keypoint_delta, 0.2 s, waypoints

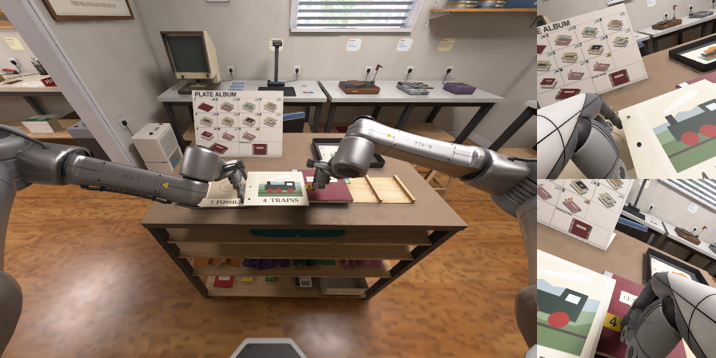R 163 446 448, -17 98 0, 18 3 98, 0, tips 22 48 87, 18 52 135, 7 47 80, -11 44 72. L -82 446 451, 34 94 1, 3 0 -100, 64, tips 10 5 134, 13 -104 135, 7 -47 75, -11 -44 66. Base. Head 0 42. Camera 516, 0 67 74, 100 0 0

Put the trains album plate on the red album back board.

R496499499499501500499501500t500500501i501495498m499500499r500500500 L504499499500500516501500485t500495501i503503501m500500500r500500500 E501500
